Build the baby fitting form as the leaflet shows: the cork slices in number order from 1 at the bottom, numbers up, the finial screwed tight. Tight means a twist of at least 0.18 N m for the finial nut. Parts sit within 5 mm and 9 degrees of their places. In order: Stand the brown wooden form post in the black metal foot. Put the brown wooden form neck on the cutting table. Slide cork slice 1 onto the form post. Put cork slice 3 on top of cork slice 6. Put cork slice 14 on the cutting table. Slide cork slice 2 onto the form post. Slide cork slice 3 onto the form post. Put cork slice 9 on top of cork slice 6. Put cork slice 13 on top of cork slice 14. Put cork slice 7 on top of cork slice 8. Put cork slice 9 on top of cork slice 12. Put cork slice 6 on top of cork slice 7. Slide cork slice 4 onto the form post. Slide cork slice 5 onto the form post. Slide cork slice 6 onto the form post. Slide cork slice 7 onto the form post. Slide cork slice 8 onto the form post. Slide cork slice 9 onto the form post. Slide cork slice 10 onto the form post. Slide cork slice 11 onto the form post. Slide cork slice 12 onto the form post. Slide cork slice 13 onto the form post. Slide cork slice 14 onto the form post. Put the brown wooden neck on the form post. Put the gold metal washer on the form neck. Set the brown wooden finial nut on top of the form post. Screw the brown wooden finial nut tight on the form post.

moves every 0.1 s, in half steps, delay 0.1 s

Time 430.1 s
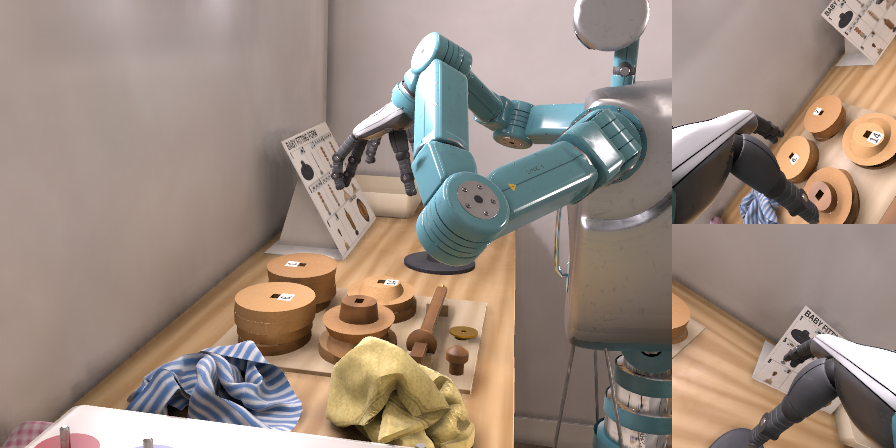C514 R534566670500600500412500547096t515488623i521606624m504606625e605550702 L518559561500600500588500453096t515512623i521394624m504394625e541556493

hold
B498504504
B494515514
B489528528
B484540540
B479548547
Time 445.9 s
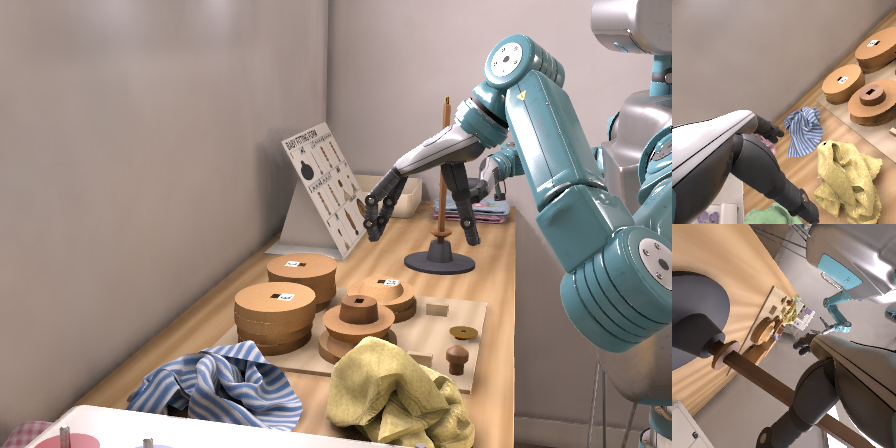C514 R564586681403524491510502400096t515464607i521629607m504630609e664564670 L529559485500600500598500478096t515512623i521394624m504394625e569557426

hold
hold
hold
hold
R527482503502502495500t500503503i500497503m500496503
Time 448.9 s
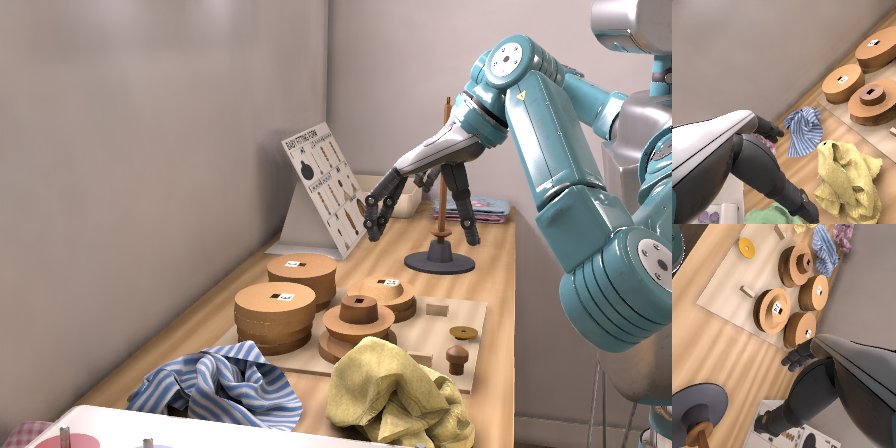C514 R553568634494576565427541445080t515499624i521594626m504594625e615525674 L529559485500600500598500478096t515512623i521394624m504394625e569557426

R455520408486534511500e402480444
R455522410484534512500e411492439
R453522409481534513500e417500435
R455522410481532513500
R455524410479532513500
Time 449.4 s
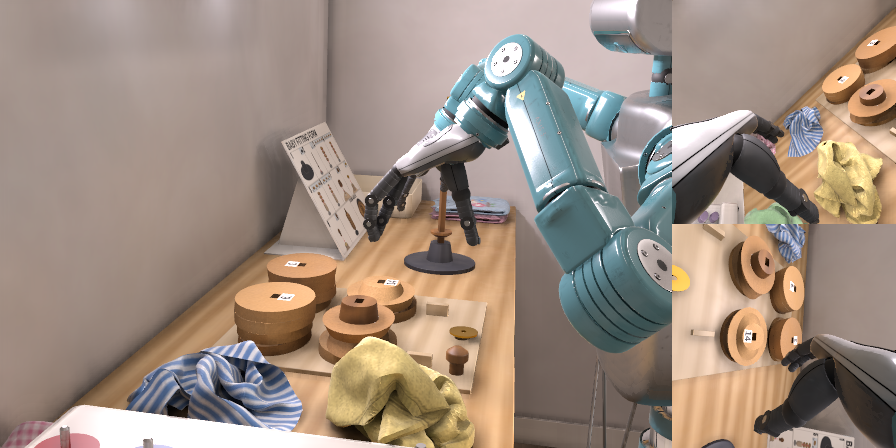C514 R541573610506583555409527468080t515499624i521594626m504594625e588521658 L529559485500600500598500478096t515512623i521394624m504394625e569557426

R454526412479530513500
R456526413477530512500
R456526413476528514500e455520434
R455526414474528515500e462522437
R457526415474526515500e466528439
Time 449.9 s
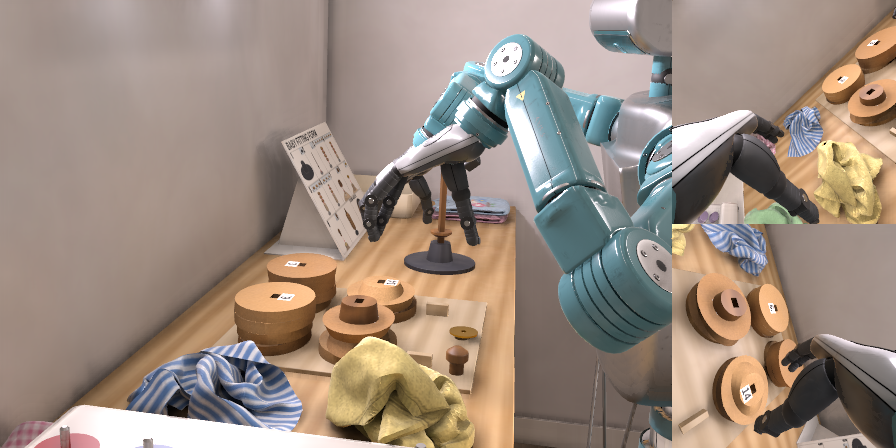C514 R529581585510593536401513492080t515499624i521594626m504594625e572526639 L529559485500600500598500478096t515512623i521394624m504394625e569557426

R457528415473526512500e470530439
R456528417473526512500
R457528415472526514500
R461534419474524515500
R469546441480518511500
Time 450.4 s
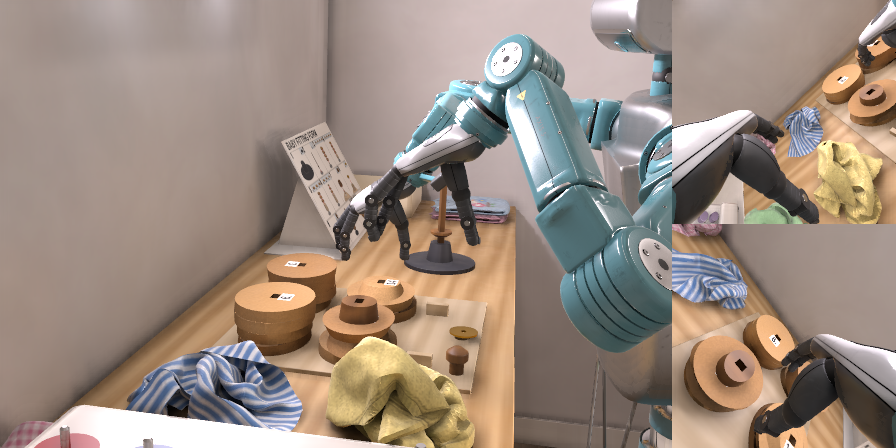C514 R518588561505599510401503515080t515499624i521594626m504594625e564534622 L529559485500600500598500478096t515512623i521394624m504394625e569557426

R480554465489510506500
R490538487494504504500
hold
hold
hold
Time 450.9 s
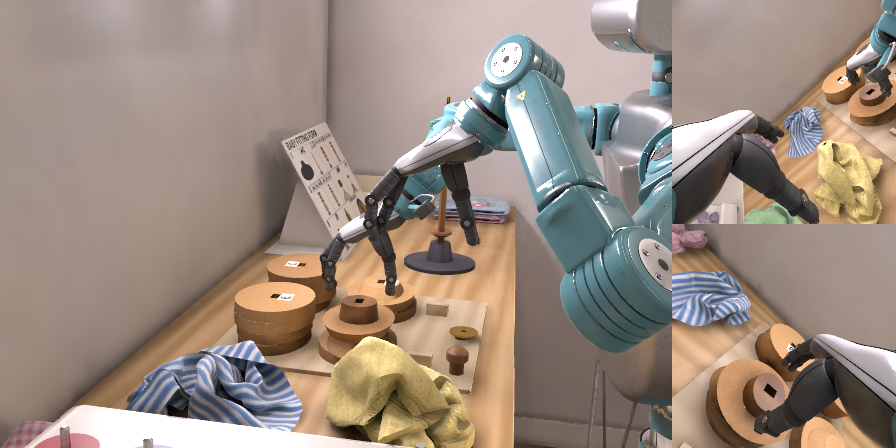C514 R513598551500600500403500524080t515499624i521594626m504594625e563542614 L529559485500600500598500478096t515512623i521394624m504394625e569557426

R499518502
R499534502e499512497
R499542502
R500536500
R503522499
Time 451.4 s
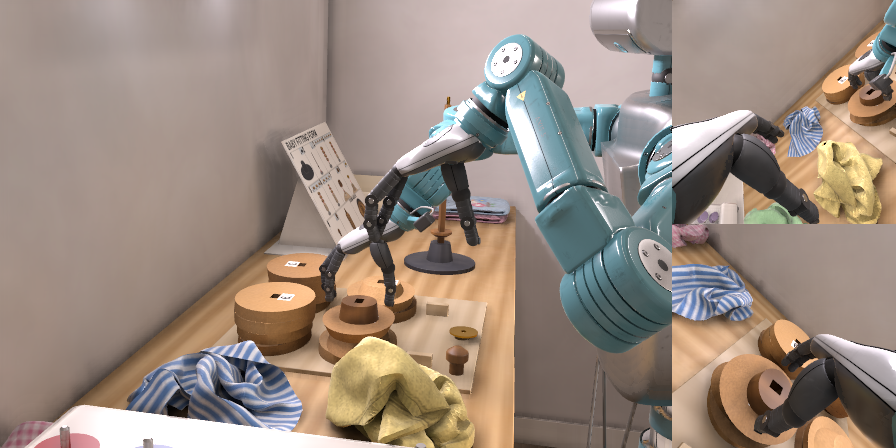C514 R512603552500600500403500524080t515499624i521594626m504594625e563545614 L529559485500600500598500478096t515512623i521394624m504394625e569557426

hold
R500502500
hold
Rt500503500i500498500m500497500
Rt500505500i500496500m500495500
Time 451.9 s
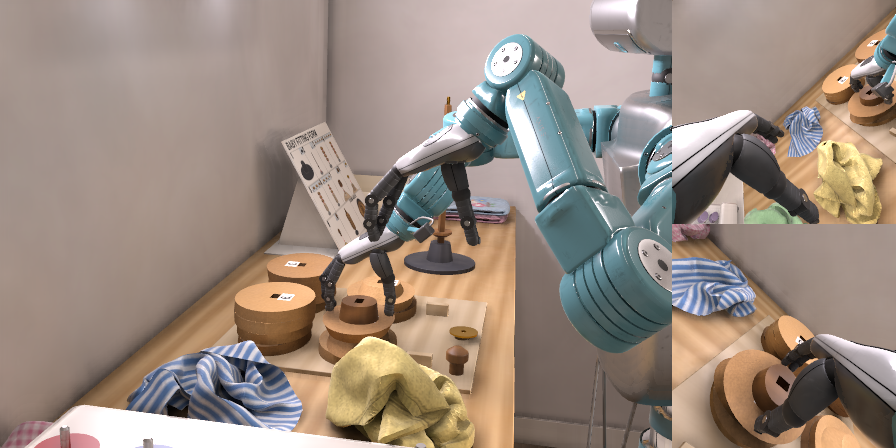C514 R513606552500600500403500524080t515499624i521594626m504594625e563546614 L529559485500600500598500478096t515512623i521394624m504394625e569557426

Rm500495500
Rt500505500i500496500m500495500
Rt499505500i500496500m500495500
Rt499505500i500496500m500495500
Rt500505500i500496500m500495500
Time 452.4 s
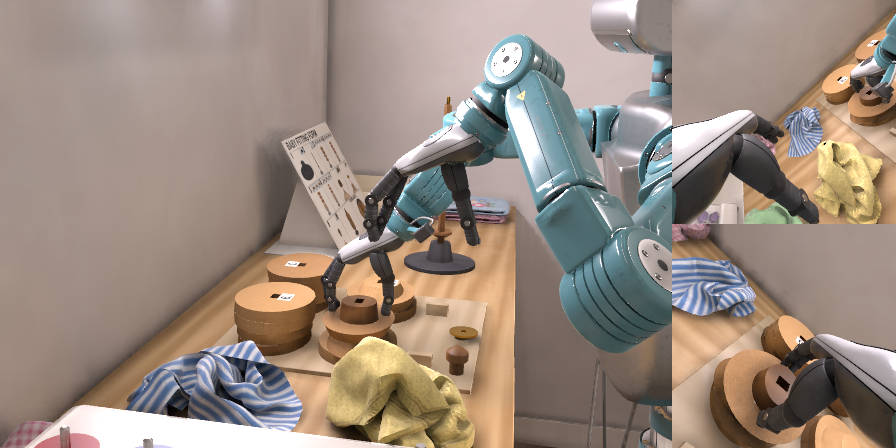C514 R513606552500600500403500524068t515506624i521589626m504588625e563546614 L529559485500600500598500478096t515512623i521394624m504394625e569557426

Rt500504500i500496500m500495500
Rt500504500i500496500m500495500
Rt500504500i500496500m500495500
Rt500504500i500496500m499500500
Rt500499500i500495500m500501500
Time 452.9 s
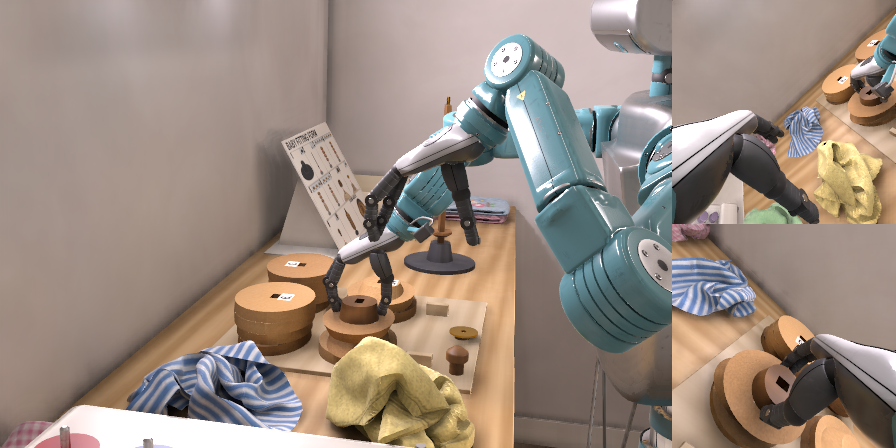C514 R513606552500600500403500524056t515511624i521583626m504581625e563546614 L529559485500600500598500478096t515512623i521394624m504394625e569557426

Rt500504500i500498500m500498500
Rt501511499i500494499m500495499
Rt501520498i500490499m500493499
Ri500489499
Rt501520497i499488499m500492499
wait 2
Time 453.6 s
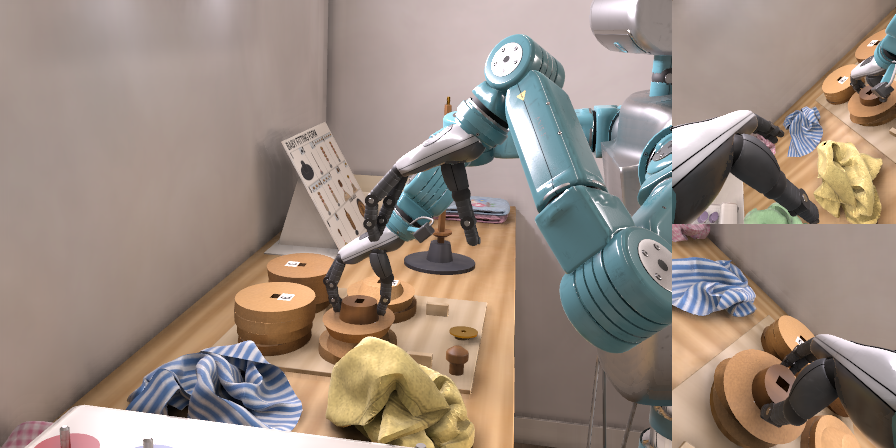C514 R513606552500600500403500524053t515513624i521581625m504580625e563546614 L529559485500600500598500478096t515512623i521394624m504394625e569557426

R500496500
R500494500
R500486500
R501478503
R504458515501500503500
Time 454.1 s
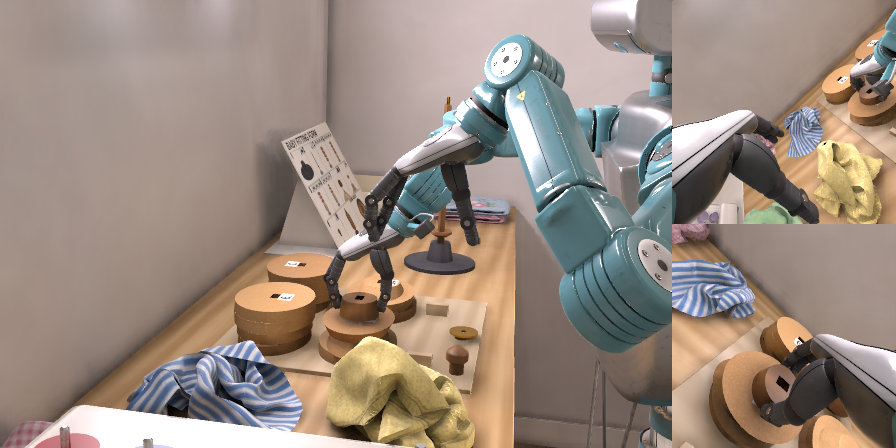C514 R513604552500600500403500524053t515513624i521582625m504580626e563546614 L529559485500600500598500478096t515512623i521394624m504394625e569557426

R508442532499500506500
R517448565499500513500e516466573
R524468594499500517500e530474601
R528482609499500517500e542488613
R530486610497500516500e553494609
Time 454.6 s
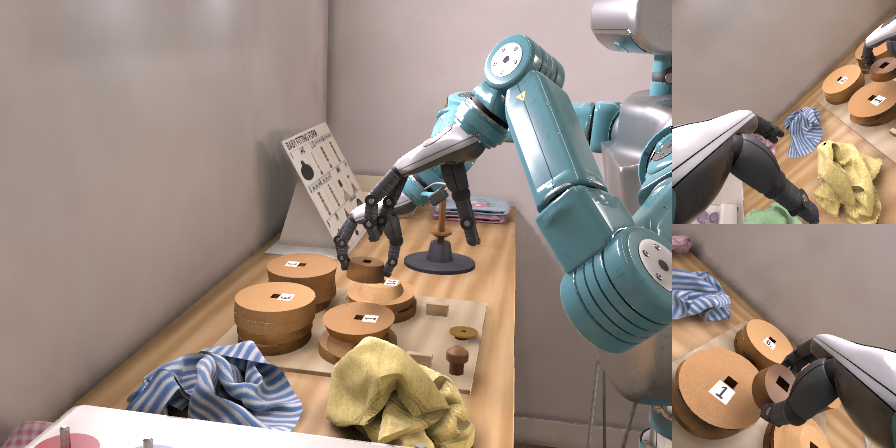C514 R516593568489599499403490524053t515513624i521582625m504580626e566539629 L529559485500600500597500478096t515512623i521394624m504394625e569557426

R530490610498502514500e562498606
R531494608499502513500e570500599
R533502609500500511500e581504595
R534508607499500506500e591506591
R536516606e598510581
